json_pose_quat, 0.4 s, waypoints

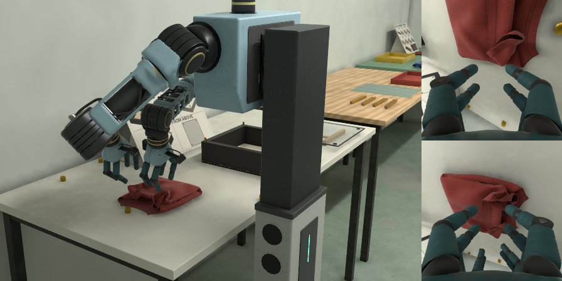R 280 84 892, 21 -26 -94, -1 96 -27, 42, tips 18 -29 131, 19 29 131, -19 28 131, -19 -28 131. L 414 89 889, 8 -47 -88, -1 88 -47, 42, tips 19 29 131, 19 -29 131, -19 -29 131, -19 29 131. Base. Camera -656 1149 1446, 55 -78 -30, -82 -58 0
{"right": {"position": [0.280, 0.084, 0.892], "rotation": [0.104, -0.022, 0.985, -0.134], "gripper": 0.042, "thumb": [0.018, -0.029, 0.131], "index": [0.019, 0.029, 0.131], "middle": [-0.019, 0.028, 0.131], "ring": [-0.019, -0.028, 0.131]}, "left": {"position": [0.414, 0.089, 0.889], "rotation": [0.035, -0.015, 0.969, -0.242], "gripper": 0.042, "thumb": [0.019, 0.029, 0.131], "index": [0.019, -0.029, 0.131], "middle": [-0.019, -0.029, 0.131], "ring": [-0.019, 0.029, 0.131]}, "base": [0.000, 0.000, 0.000]}

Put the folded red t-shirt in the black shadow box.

{"right": {"position": [0.278, 0.045, 0.925], "rotation": [0.102, -0.014, 0.992, -0.078], "gripper": 0.041, "middle": [-0.019, 0.029, 0.131], "ring": [-0.019, -0.029, 0.131]}, "left": {"position": [0.410, 0.062, 0.917], "rotation": [0.034, -0.008, 0.989, -0.147], "gripper": 0.043, "thumb": [0.019, 0.030, 0.131], "index": [0.019, -0.030, 0.131], "middle": [-0.019, -0.028, 0.131]}}
